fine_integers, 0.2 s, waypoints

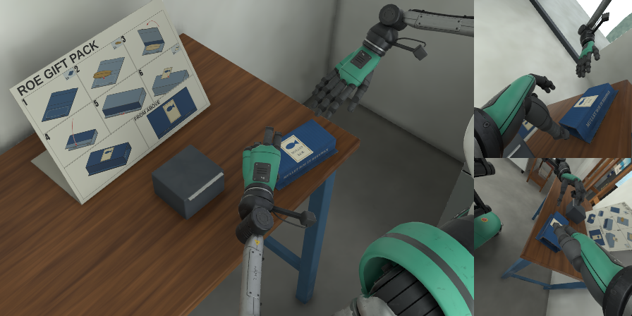R 564 -191 893, 0 7 -100, -7 100 7, 30, tips 55 104 74, 27 143 97, 4 154 102, -18 145 98, -40 123 85. L 528 79 922, 57 -53 -63, -46 43 -78, 92, tips 15 15 121, 24 -91 126, 6 -91 125, -10 -40 66, -22 -39 60. Base. Camera -135 641 1953, 52 -37 -77, -58 -81 -1
56370,-19145,89330,-1087,31324,1120,2973,5520,10374,7419,2652,14336,9671,439,15359,10197,-1815,14476,9765,-3954,12255,8499,52812,7910,92155,-10192,23506,-11158,9150,1541,1535,12101,2354,-9112,12552,645,-9119,12528,-973,-4021,6616,-2160,-3909,5984,0,0,0

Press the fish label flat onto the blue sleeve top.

56401,-22727,90291,-1090,31353,1099,2969,5529,10368,7422,2706,14284,9678,458,15319,10237,-1811,14473,9770,-3953,12255,8497,51342,11016,94883,-10613,23436,-10699,9600,1541,1535,12201,2351,-10250,12543,646,-10619,12528,-977,-4047,6664,-2142,-3910,5995,1,-1,1
